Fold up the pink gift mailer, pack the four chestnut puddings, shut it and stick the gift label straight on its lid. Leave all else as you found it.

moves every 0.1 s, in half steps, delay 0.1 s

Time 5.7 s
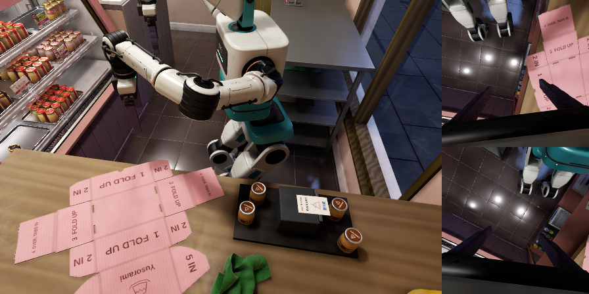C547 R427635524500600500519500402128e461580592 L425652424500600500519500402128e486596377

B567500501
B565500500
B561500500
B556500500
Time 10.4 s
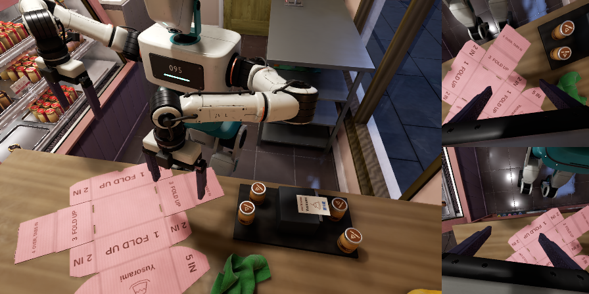C547 R391635414500600500591500459128e353580478 L471653354499600499591501459128e543596374

L473514480489490518500
L465514476487488523500
L460514474488486528500
L454512472487486532500
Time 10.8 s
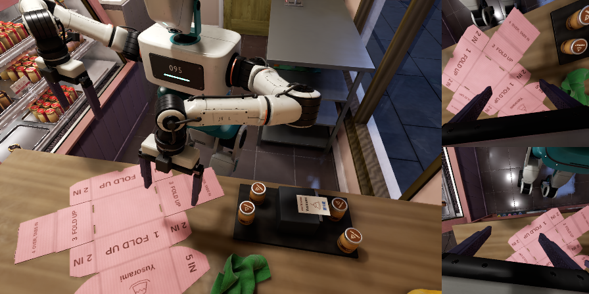C547 R391636414500600500591500459128e353580478 L465656350486599491593510466128e546599374

L446504472486486535500
L441496475486486542500
L440488478487488546500e533518507
L438476484486490550500
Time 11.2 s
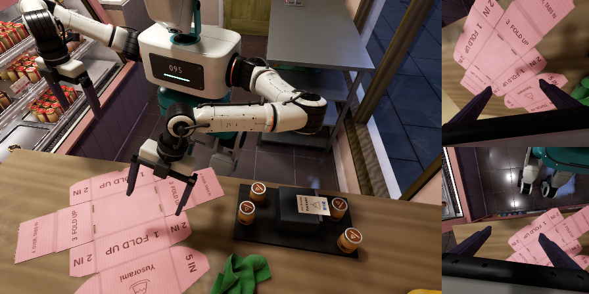C547 R391636414501600500591500459128e353580478 L453657344462590479591532474128e551604374

L434462489487494552500
L434448498486500556500e531524509
L434432504483506558500e533524509
L438414513478512556500e523524507
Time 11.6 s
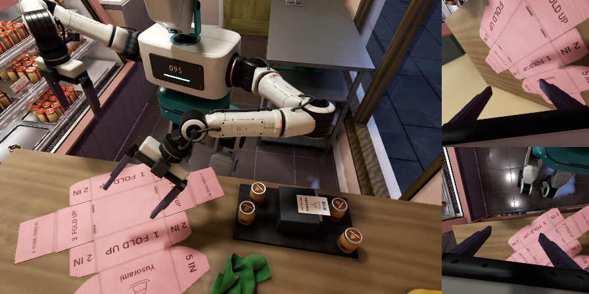C547 R391636414501600500591500459128e353580478 L439649342432566468574562473128e558608376

L441400518472518554500e515518504
L446396528463526550500e508514502
L454404537455532541500e500510500
L460418547451534532500e491508495
